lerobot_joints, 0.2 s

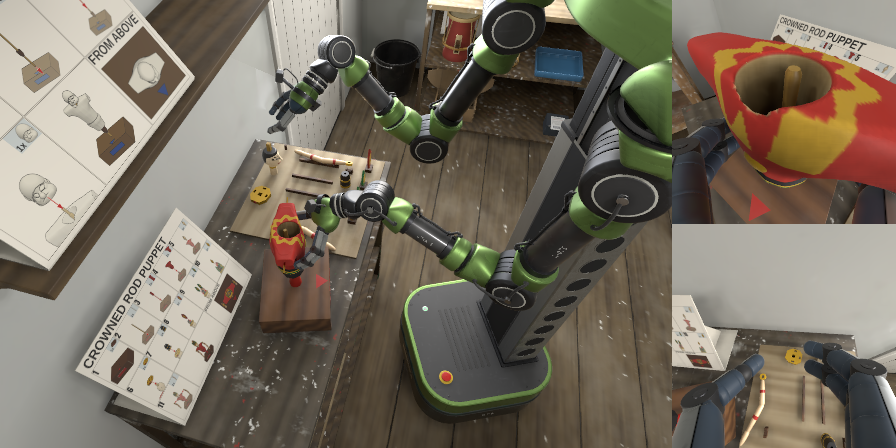R joints 21 13 127 44 -96 90, 600 -328 1099, 68 -19 -71, -26 -97 0, 43, tips 0 -31 146, 12 30 146, -12 30 147. L joints -38 4 106 -23 -46 133, 604 -10 979, 79 36 -49, 41 -91 -1, 91, tips 0 55 145, 12 -54 147, -12 -52 147. Torso joints 636. Base. Camera 560 616 1877, -7 -60 -80, -99 15 -4
{"right_j1.pos": 20.9, "right_j2.pos": 13.2, "right_j3.pos": 126.7, "right_j4.pos": 44.1, "right_j5.pos": -96.5, "right_j6.pos": 90.3, "right_grip.pos": 34, "right_thumb_x.pos": 0.0, "right_thumb_y.pos": -30.5, "right_thumb_z.pos": 145.9, "right_index_x.pos": 11.5, "right_index_y.pos": 29.6, "right_index_z.pos": 146.3, "right_middle_x.pos": -11.5, "right_middle_y.pos": 29.5, "right_middle_z.pos": 146.7, "left_j1.pos": -37.8, "left_j2.pos": 4.2, "left_j3.pos": 106.0, "left_j4.pos": -23.2, "left_j5.pos": -46.0, "left_j6.pos": 133.3, "left_grip.pos": 72, "left_thumb_x.pos": 0.0, "left_thumb_y.pos": 55.2, "left_thumb_z.pos": 145.3, "left_index_x.pos": 11.5, "left_index_y.pos": -54.1, "left_index_z.pos": 146.7, "left_middle_x.pos": -11.5, "left_middle_y.pos": -52.3, "left_middle_z.pos": 146.9, "t1.pos": 636.2, "forward.pos": 0.0, "left.pos": 0.0, "turn_left.pos": 0.0}

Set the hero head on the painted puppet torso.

{"right_j1.pos": 20.9, "right_j2.pos": 13.2, "right_j3.pos": 126.7, "right_j4.pos": 44.2, "right_j5.pos": -96.4, "right_j6.pos": 90.3, "right_grip.pos": 34, "right_thumb_x.pos": 0.0, "right_thumb_y.pos": -30.5, "right_thumb_z.pos": 145.9, "right_index_x.pos": 11.5, "right_index_y.pos": 29.7, "right_index_z.pos": 146.2, "right_middle_x.pos": -11.5, "right_middle_y.pos": 29.4, "right_middle_z.pos": 146.8, "left_j1.pos": -37.7, "left_j2.pos": 4.2, "left_j3.pos": 106.0, "left_j4.pos": -23.2, "left_j5.pos": -45.9, "left_j6.pos": 133.3, "left_grip.pos": 84, "left_thumb_x.pos": 0.0, "left_thumb_y.pos": 62.4, "left_thumb_z.pos": 145.2, "left_index_x.pos": 11.5, "left_index_y.pos": -61.3, "left_index_z.pos": 146.5, "left_middle_x.pos": -11.5, "left_middle_y.pos": -61.7, "left_middle_z.pos": 146.6, "t1.pos": 636.2, "forward.pos": 0.0, "left.pos": 0.1, "turn_left.pos": 0.0}
